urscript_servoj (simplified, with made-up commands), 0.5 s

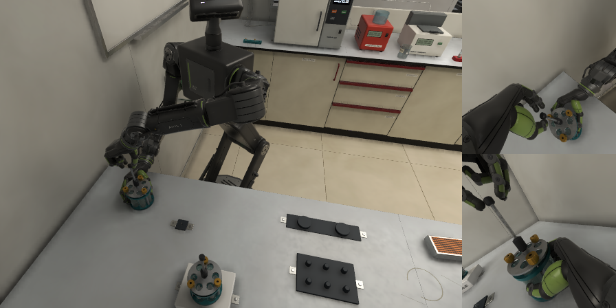R joints 13 8 -40 94 -4 -23 90, 515 86 37, 30 88 -36, 95 -28 12, 72, tips 15 10 124, 21 104 125, 4 90 126, -13 93 122, -27 93 108. L joints 117 35 -122 95 124 -39 -21, 516 84 205, 1 0 -100, -44 90 0, 22, tips 15 -29 124, 24 -65 125, 6 -66 126, -10 -41 65, -22 -39 59. Torso joints 452. Base. Camera 726 740 824, -54 -49 -69, -68 73 1
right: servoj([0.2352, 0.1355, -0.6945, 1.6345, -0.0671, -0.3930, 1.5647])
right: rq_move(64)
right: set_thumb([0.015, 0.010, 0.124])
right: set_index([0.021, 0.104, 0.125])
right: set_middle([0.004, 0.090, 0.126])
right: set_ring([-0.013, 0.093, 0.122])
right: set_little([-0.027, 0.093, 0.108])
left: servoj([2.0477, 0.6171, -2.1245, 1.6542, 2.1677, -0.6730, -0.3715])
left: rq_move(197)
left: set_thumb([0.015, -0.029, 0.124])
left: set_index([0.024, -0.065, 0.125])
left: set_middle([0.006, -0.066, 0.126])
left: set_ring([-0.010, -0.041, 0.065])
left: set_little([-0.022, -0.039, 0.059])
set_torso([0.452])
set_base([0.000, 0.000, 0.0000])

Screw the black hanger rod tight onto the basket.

right: servoj([0.2345, 0.1316, -0.6934, 1.6357, -0.0741, -0.3956, 1.5616])
right: rq_move(105)
right: set_thumb([0.015, 0.035, 0.121])
right: set_index([0.022, 0.093, 0.128])
right: set_middle([0.004, 0.082, 0.125])
right: set_ring([-0.013, 0.090, 0.122])
left: servoj([2.3952, 0.3472, -2.5642, 1.8538, 1.7454, -0.3407, 0.7928])
left: set_little([-0.021, -0.039, 0.059])
set_torso([0.450])
set_base([0.000, 0.000, -0.0001])
